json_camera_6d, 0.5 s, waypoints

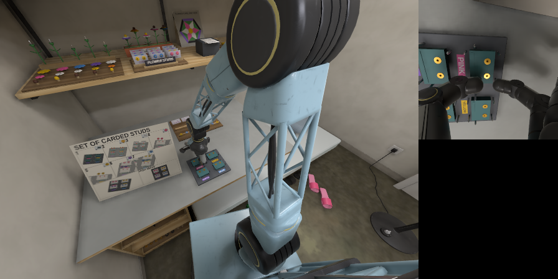R -62 107 832, -4 63 78, -47 -70 54, 15, tips 0 -20 158, 30 122 159, 0 18 160, -30 125 157. Base. Camera 1496, 0 -69 -72
{"arm": {"position": [-0.062, 0.107, 0.832], "rotation": [-0.883, 0.340, -0.324, -0.468, -0.699, 0.541], "gripper": 0.015, "thumb": [0.000, -0.020, 0.158], "index": [0.030, 0.122, 0.159], "middle": [0.000, 0.018, 0.160], "ring": [-0.030, 0.125, 0.157]}, "base": [0.000, 0.000, 0.000]}

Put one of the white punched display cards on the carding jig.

{"arm": {"position": [-0.111, -0.016, 0.935], "rotation": [-0.893, 0.322, -0.315, -0.449, -0.682, 0.577], "gripper": 0.047, "thumb": [0.000, -0.037, 0.158], "index": [0.030, 0.126, 0.156], "middle": [0.000, 0.034, 0.160], "ring": [-0.030, 0.124, 0.157]}, "base": [0.000, 0.000, 0.000]}
